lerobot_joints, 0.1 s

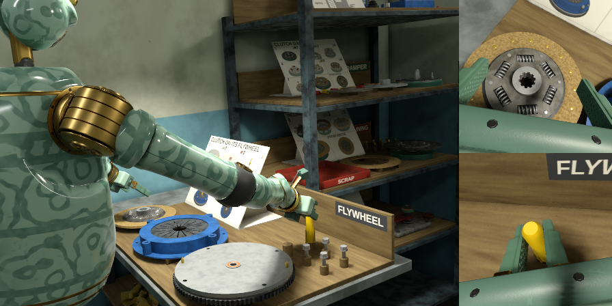R joints 59 17 -65 44 26 -32 -122, 731 -208 116, 81 4 -58, 5 -100 0, 19. L joints 34 61 -48 91 42 -40 -126, 572 426 145, 76 2 -65, 2 -100 0, 110. Torso joints 414. Base. Camera -384 -945 577, 72 67 -19, 67 -74 -7
{"right_j1.pos": 58.8, "right_j2.pos": 16.8, "right_j3.pos": -65.4, "right_j4.pos": 44.1, "right_j5.pos": 25.7, "right_j6.pos": -32.3, "right_j7.pos": -122.1, "right_grip.pos": 18, "left_j1.pos": 33.7, "left_j2.pos": 61.2, "left_j3.pos": -47.8, "left_j4.pos": 91.0, "left_j5.pos": 41.9, "left_j6.pos": -40.0, "left_j7.pos": -126.3, "left_grip.pos": 100, "t1.pos": 413.5, "forward.pos": 0.0, "left.pos": 0.0, "turn_left.pos": 0.0}

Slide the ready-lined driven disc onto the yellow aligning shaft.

{"right_j1.pos": 58.9, "right_j2.pos": 17.5, "right_j3.pos": -65.3, "right_j4.pos": 45.6, "right_j5.pos": 26.2, "right_j6.pos": -33.5, "right_j7.pos": -121.9, "right_grip.pos": 0, "left_j1.pos": 33.7, "left_j2.pos": 61.2, "left_j3.pos": -47.8, "left_j4.pos": 91.0, "left_j5.pos": 41.9, "left_j6.pos": -40.0, "left_j7.pos": -126.2, "left_grip.pos": 100, "t1.pos": 413.5, "forward.pos": 0.0, "left.pos": 0.0, "turn_left.pos": 0.0}
